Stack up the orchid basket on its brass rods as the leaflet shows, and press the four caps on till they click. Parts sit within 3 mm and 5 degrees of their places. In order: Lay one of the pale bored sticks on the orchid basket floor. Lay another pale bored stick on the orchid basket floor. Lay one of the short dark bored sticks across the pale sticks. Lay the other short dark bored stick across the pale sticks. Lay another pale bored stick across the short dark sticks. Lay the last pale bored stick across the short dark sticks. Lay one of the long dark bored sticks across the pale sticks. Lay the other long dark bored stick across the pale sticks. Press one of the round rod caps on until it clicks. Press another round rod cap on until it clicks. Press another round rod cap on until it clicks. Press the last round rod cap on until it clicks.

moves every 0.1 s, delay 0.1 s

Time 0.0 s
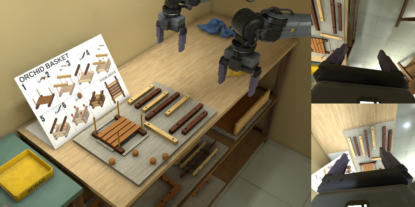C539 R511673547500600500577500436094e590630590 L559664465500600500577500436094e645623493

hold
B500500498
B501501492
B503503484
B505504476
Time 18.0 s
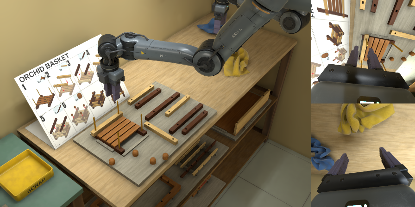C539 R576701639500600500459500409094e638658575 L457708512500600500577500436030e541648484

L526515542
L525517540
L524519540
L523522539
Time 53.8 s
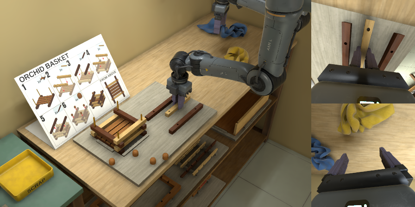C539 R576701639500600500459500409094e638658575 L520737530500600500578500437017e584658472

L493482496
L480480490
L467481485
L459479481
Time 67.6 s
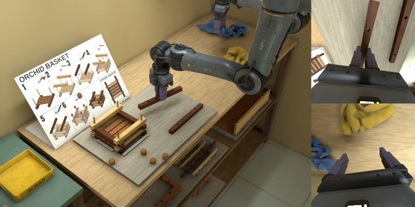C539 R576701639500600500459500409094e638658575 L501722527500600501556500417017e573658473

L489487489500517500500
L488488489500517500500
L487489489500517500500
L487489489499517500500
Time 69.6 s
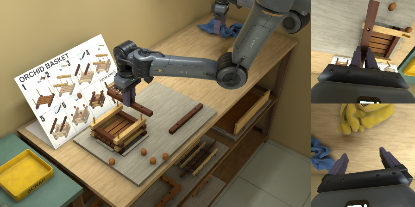C539 R576701639500600500459500409094e638658575 L471708500500600500437500422017e556655476

hold
hold
L500504500
L500509500500500499500
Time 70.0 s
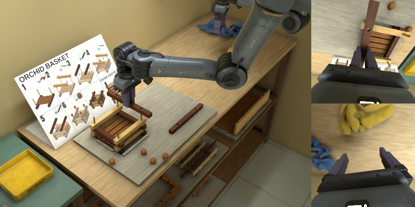C539 R576701639500600500459500409094e638658575 L471709500500600500436500423017e556655476

L501512500
L500513501
L500516500
L500517500500500500513
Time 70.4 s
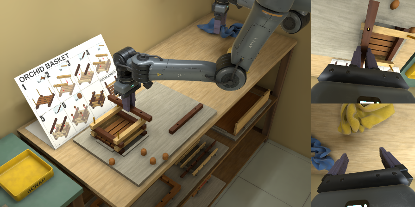C539 R576701639500600500459500409094e638658575 L471715500501600500436500423017e555655474

L500511500
hold
hold
hold
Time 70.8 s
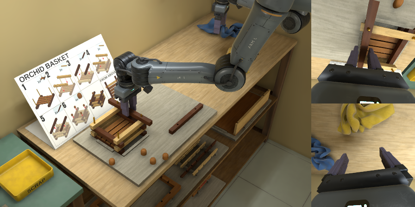C539 R576701639500600500459500409094e638658575 L471719500501600500436500423030e554655472

hold
L500488500
L501476501500499500500
L508477502500493500500
L516485503500487499500
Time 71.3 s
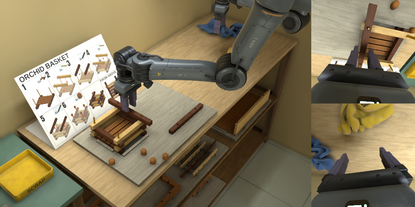C539 R576701639500600500459500409094e638658575 L471712500500600500438500421030e556655474

L523494504500484499500
L525499505500483500500
L526503505500482500500e523504498
L525505505500482500500e521503497
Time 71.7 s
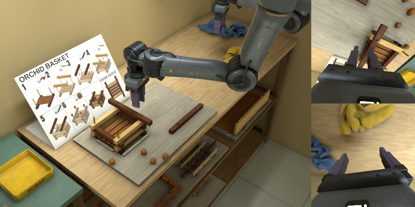C539 R576701639500600500459500409094e638658575 L481709502501600500459501409030e565657475

L523506505500482500500
L523506504500482500500
L522507504500482500500
L521507504500482500500
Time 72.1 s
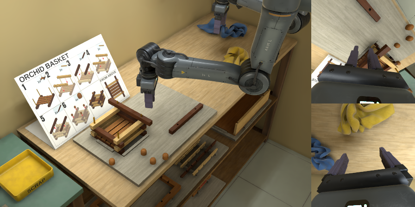C539 R576701639500600500459500409094e638658575 L492712504500600500487500401030e575658473

L521507504500482500500
L521508504500482500500
L521508503500482500500
L521508504500483500500
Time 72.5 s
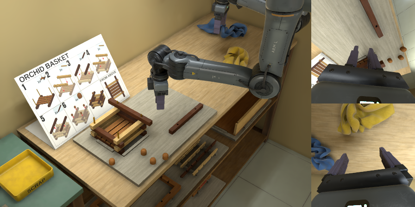C539 R576701639500600500459500409094e638658575 L501715505500600500515500401030e582659468

L521508504500483500500
L521509504500482500500
L522509504500482500500
L522510504500482500500
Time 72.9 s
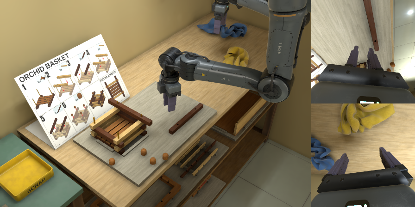C539 R576701639500600500459500409094e638658575 L511719507500600500541500409030e589658463

L522511504500482500500
L523511504500482500500
L524511504500483500500
L523511504500484500500
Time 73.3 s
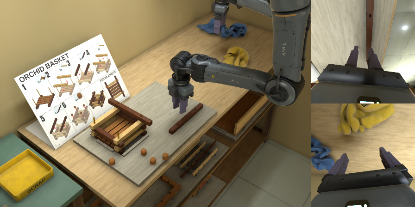C539 R576701639500600500459500409094e638658575 L521724509500600500565500424030e594657457

L518510504500488500500
L511508502500492500500
L505505501500496500500
hold
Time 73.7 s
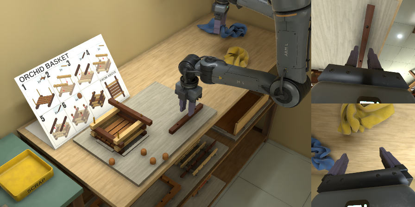C539 R576701639500600500459500409094e638658575 L528728510500600500577500436030e596656454

hold
hold
L500509500
L500518500500499500500
L500519501
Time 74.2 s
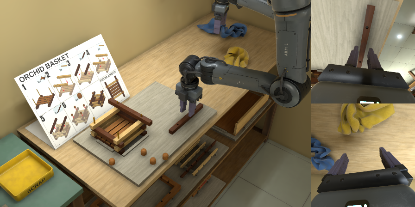C539 R576701639500600500459500409094e638658575 L528730510500600500577500436030e596656454

L500516500
L499509500
hold
hold
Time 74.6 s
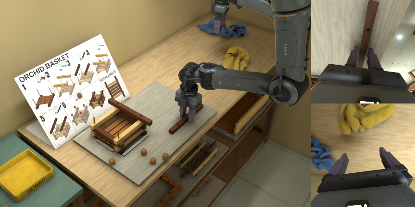C539 R576701639500600500459500409094e638658575 L528737510500600500577500436030e596656457

L500500500500500500470
hold
hold
hold
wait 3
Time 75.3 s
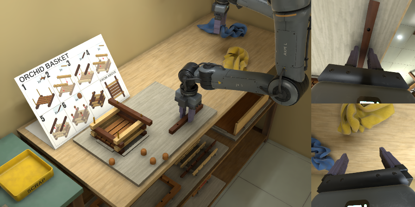C539 R576701639500600500459500409094e638658575 L528737510500600500577500436030e596656457

hold
hold
hold
L500487500500502500500
L499473499500505500500
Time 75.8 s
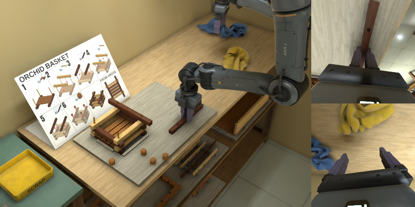C539 R576701639500600500459500409094e638658575 L528737510500600500577500436017e596656457

L496463498500510500500
L493459496500515499500
L487461494500517499500
L481466492500518500500
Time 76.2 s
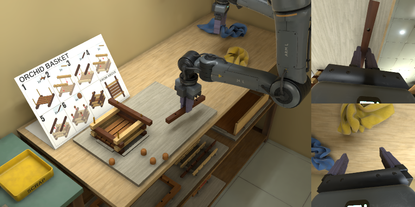C539 R576701639500600500459500409094e638658575 L526721509500600500567500426017e596656453

L475472489500518500500
L472479487500517500500
L470485487500517500500
L468490486499517500500
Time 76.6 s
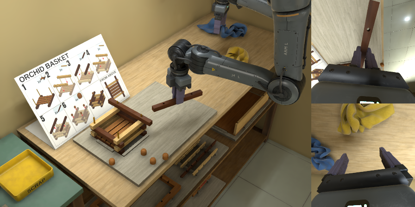C539 R576701639500600500459500409094e638658575 L516709505500600501544501410017e594657459

L467495485499517500500
L468498485500518500500
L468499485500518500500
L468499485500517500500
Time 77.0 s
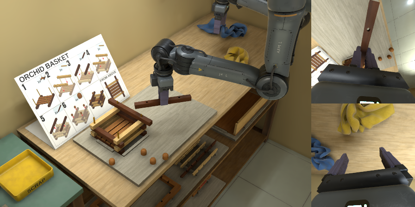C539 R576701639500600500459500409094e638658575 L502706499501600500518500402017e586658468

L468500485500517501500
L468500486500517501500
L468500485500517500500
L467499485500518500500
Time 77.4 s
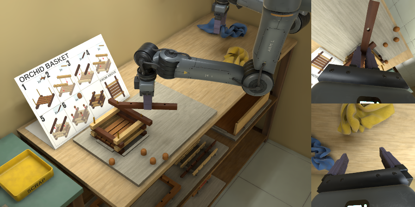C539 R576701639500600500459500409094e638658575 L487706492500600501492501400017e575658472

L466499484500518501500
L465500484499517501500
L465501484499517500500
L463501483500517500500
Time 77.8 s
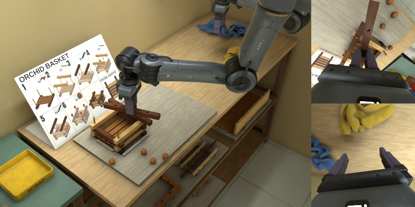C539 R576701639500600500459500409094e638658575 L472706485500600500465500406017e561656473

L463502483501517500500
L465503484500515501500
L472505487500512501500
L482506491500508500500
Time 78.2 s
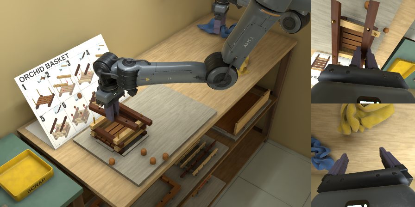C539 R576701639500600500459500409094e638658575 L456707478501600500442501418017e545651470

L491504496500504500500
L498501499
hold
hold
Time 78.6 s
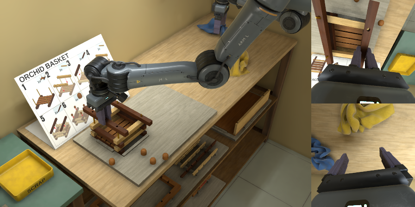C539 R576701639500600500459500409094e638658575 L451709476501600500436501423017e539648468

L500504500500499501500
L500509500
L501512500
L500513501
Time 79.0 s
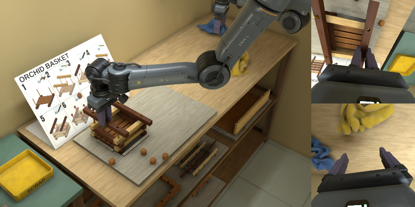C539 R576701639500600500459500409094e638658575 L451711476500600500437500423017e540649467

L500516500
L500517500500500500513
L500511500
L500503500
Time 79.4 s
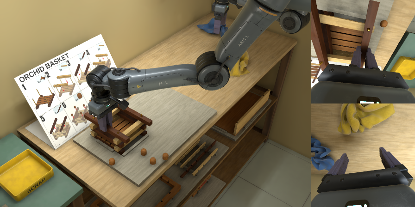C539 R576701639500600500459500409094e638658575 L451718476500600500437500423017e539648466

hold
hold
hold
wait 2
L500487500
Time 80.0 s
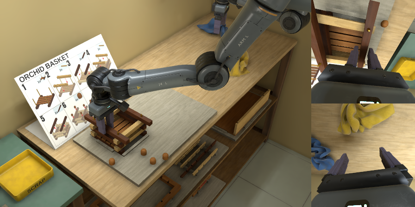C539 R576701639500600500459500409094e638658575 L451719476500600500437500423030e539648465

L500476499500498500500
L502476492500492500500
L504483485500485500508
L506489480500482500500
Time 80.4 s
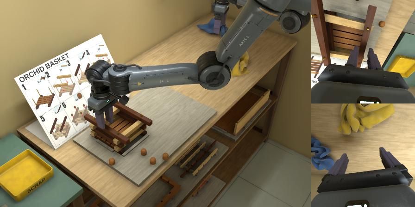C539 R576701639500600500459500409094e638658575 L452711474500600500441500419030e540649467

L506493478500481500500
L506496477500481499500
L506498477500481499500
L505498478500481500500
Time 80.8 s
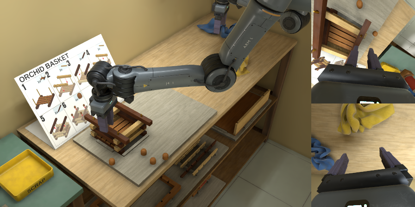C539 R576701639500600500459500409094e638658575 L454707465500600501466501406036e544651466

L505500479499481500500
L505504480499482500500
L505508482500482500500
L504513488500481500500
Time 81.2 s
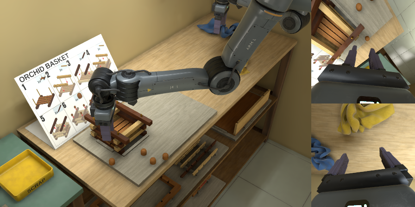C539 R576701639500600500459500409094e638658575 L456708456500600500495500400038e546652464

L502519494500481500500
L500523498500481500500
L500524499500481500500
L500523500499482500500
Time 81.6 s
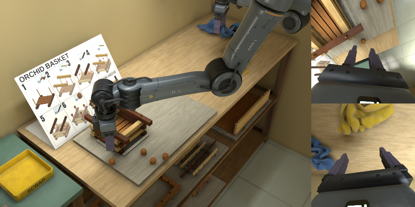C539 R576701639500600500459500409094e638658575 L457715452500600501524500403038e547652463

L500523500499483500500
L500519500500487500500
L500514500500491501500
L500507500
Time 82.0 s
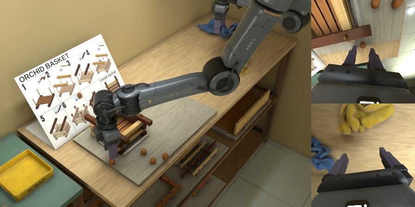C539 R576701639500600500459500409094e638658575 L458725452501600500547500412038e545651463

L500502501500499500500
hold
hold
L500511500
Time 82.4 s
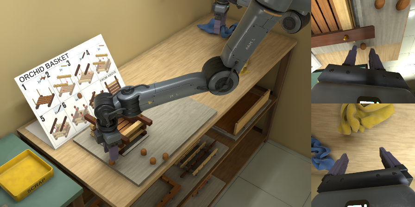C539 R576701639500600500459500409094e638658575 L457727452500600500551500414038e545651463

L500521499
L500522500e494497495
L500517500
L500509499
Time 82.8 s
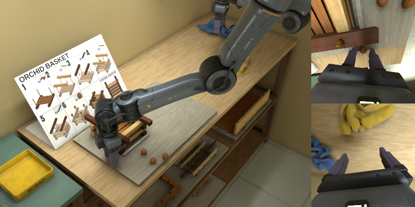C539 R576701639500600500459500409094e638658575 L457734452500600500551500414038e543650462

L500503500
hold
L500500500500500500462
hold
hold
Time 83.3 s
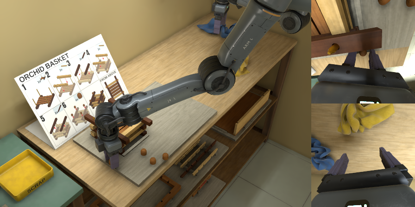C539 R576701639500600500459500409094e638658575 L457737452500600500551500414038e542650462

hold
hold
hold
hold
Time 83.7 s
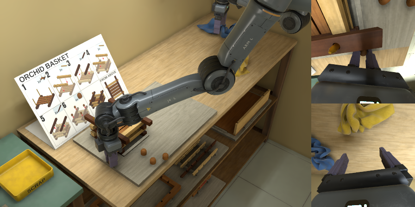C539 R576701639500600500459500409094e638658575 L457737452500600500551500414021e542650462

hold
L500487500
L500473501
L501462502
L502455504
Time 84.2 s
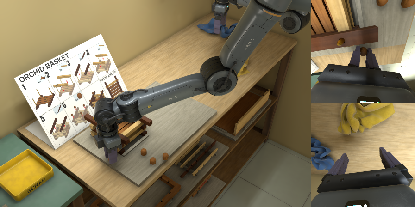C539 R576701639500600500459500409094e638658575 L457731452500600500551500414021e544651462

L503455509
L505461513
L507471517
L508480519
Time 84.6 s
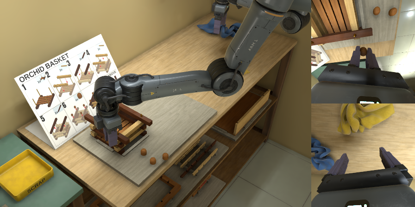C539 R576701639500600500459500409094e638658575 L459712455500600500551500414021e549653464

L509490520
L507498519
L505505514
L503509508
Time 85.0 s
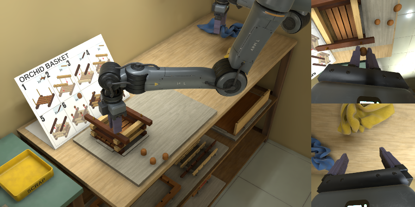C539 R576701639500600500459500409094e638658575 L462706464500600500551500414021e553655466

L502507503
hold
hold
hold
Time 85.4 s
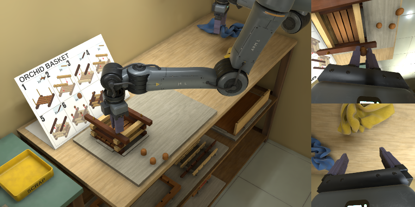C539 R576701639500600500459500409094e638658575 L463709466500600500551500414021e554655467

L499503500
L499507500
L499509499
L500510499
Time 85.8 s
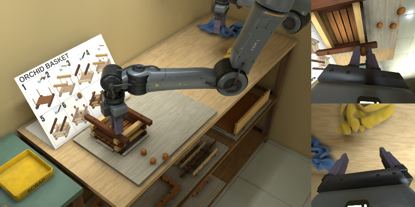C539 R576701639500600500459500409094e638658575 L463711466500600500551500414021e553655467

L500509500
L500509500
L500507500
L500507500
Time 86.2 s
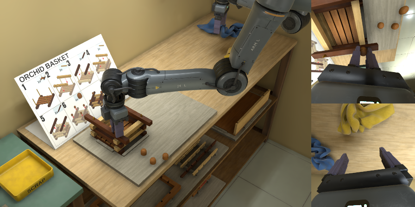C539 R576701639500600500459500409094e638658575 L463714466500600500551500414021e553655467

L500508500
L500506500
L501502500
L501499500500499500515
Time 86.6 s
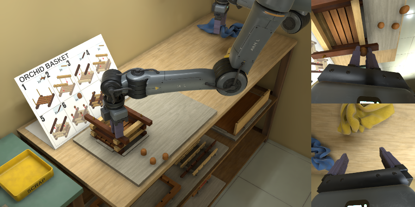C539 R576701639500600500459500409094e638658575 L463715466500600500551500414021e553655467

L501498500
hold
hold
hold
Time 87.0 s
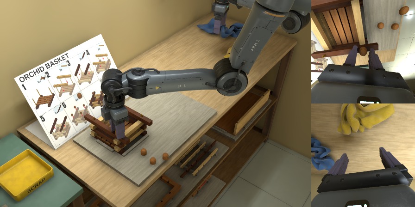C539 R576701639500600500459500409094e638658575 L463714466500600500551500414036e553655467

hold
L499488500
L499476499
L502475498500500500503
L507481497
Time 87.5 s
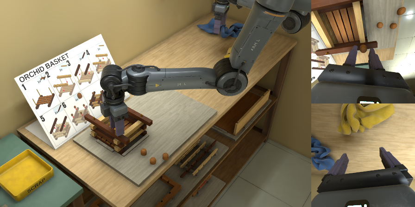C539 R576701639500600500459500409094e638658575 L463709466500600500551500414036e553655467

L515489495
L521497492
L530508487500500500503
L538516484
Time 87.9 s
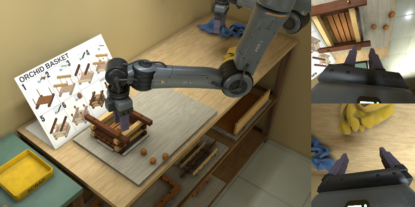C539 R576701639500600500459500409094e638658575 L469703463500600500551500414039e559656466

L541524484
L538530484
L533534486
L526534489
